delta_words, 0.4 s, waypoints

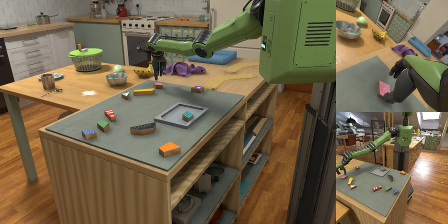R -69 439 1480, -4 100 3, 21 -2 98, 50, tips 15 14 125, 24 79 125, 6 80 125, -10 40 66. Base. Camera 516, -1 40 92, 100 3 0

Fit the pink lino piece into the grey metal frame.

R left 2 down 24 near 1 ccw 1 tipleft 1 close 1t500499500i500500500m500499500r500500500 B500500500
